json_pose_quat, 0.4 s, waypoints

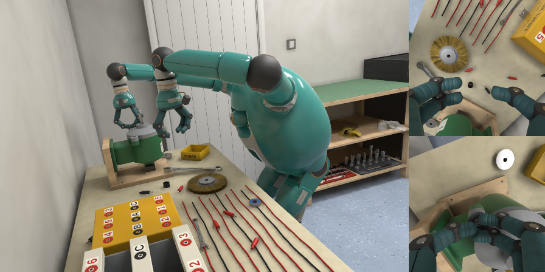R 609 -60 986, -6 9 -99, -96 28 8, 0, tips 0 -9 129, 12 11 131, -12 0 128. L 488 276 1019, 1 0 -100, 86 51 1, 38, tips 0 28 129, 12 -27 130, -12 -27 130. Base. Camera 631 1170 1282, -25 -92 -29, -95 29 -12
{"right": {"position": [0.609, -0.060, 0.986], "rotation": [0.003, -0.597, 0.801, 0.053], "gripper": 0.000, "thumb": [0.000, -0.009, 0.129], "index": [0.012, 0.011, 0.131], "middle": [-0.012, 0.000, 0.128]}, "left": {"position": [0.488, 0.276, 1.019], "rotation": [0.004, 0.497, 0.868, 0.001], "gripper": 0.038, "thumb": [0.000, 0.028, 0.129], "index": [0.012, -0.027, 0.130], "middle": [-0.012, -0.027, 0.130]}, "base": [0.000, 0.000, 0.000]}

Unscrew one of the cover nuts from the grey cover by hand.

{"right": {"position": [0.602, -0.057, 0.986], "rotation": [0.029, -0.889, 0.454, 0.046], "thumb": [0.000, 0.001, 0.124], "index": [0.012, 0.000, 0.126], "middle": [-0.012, -0.003, 0.126]}}
